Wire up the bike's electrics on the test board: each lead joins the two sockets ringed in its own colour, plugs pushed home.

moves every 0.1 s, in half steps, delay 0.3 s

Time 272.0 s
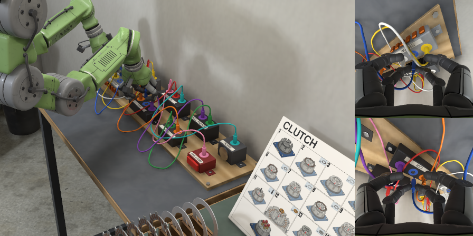C531 R474701621514591538405501532036t518474631i518526630m482509643r482488645e429650529 L445701668540591495509502600036t518526631i518474630m482489645r482511644e376653608

hold
R499500497
hold
hold
R499498497
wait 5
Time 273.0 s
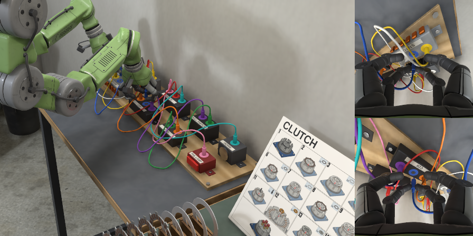C531 R474701621514591538405501532036t518474631i518526630m482509643r482488645e429650529 L445701668540591495509502600036t518526631i518474630m482489645r482511644e376653608

R498506496499498497500 L498504496501498498500
R499512494499498494500 L496510495
R498512496 L496510495
R499510497 L498508499
R499510497 L498508499
R499510497 L498508499
R498510499 L499508497
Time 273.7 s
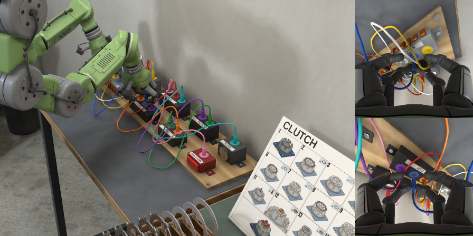C531 R474703620516591537405503531036t518474631i518526630m482509643r482488645e428651529 L444703668541591495508501600036t518526631i518474630m482489645r482511644e375654607

R498508499 L499508497
R498508499 L499510497
R499510497 L498512499
hold
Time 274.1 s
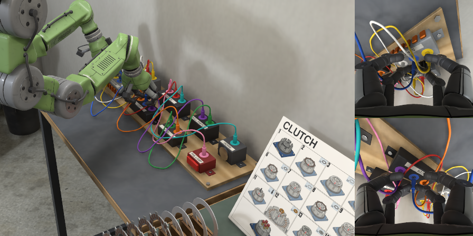C531 R474705620516591538405503531036t518474631i518526630m482509643r482488645e428652528 L444705668541591496508501600036t518526631i518474630m482489645r482511643e375654607

hold
R498508499
hold
hold
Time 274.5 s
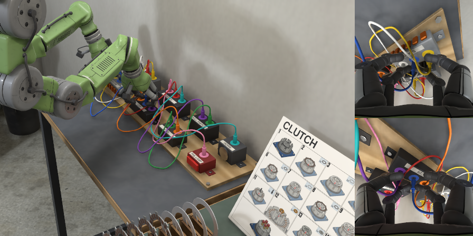C531 R474706620516591538405503532036t518474631i518526630m482508643r482488645e428652528 L444706668542591496508501600036t518526631i518474630m482488645r482510643e375655607

R498510496 L499508497
R498512496 L499512497
R498514496 L499514497
R498516496 L497514498
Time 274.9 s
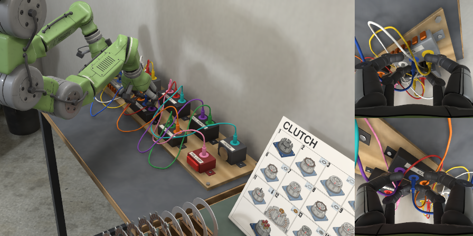C531 R474706621516591538405504532036t518474631i518526630m482508643r482487645e428652528 L444706668542591496508501600036t518526631i518474630m482488645r482510643e375655607

R498516499497500501500 L497514498
hold
L499512497
R498514496
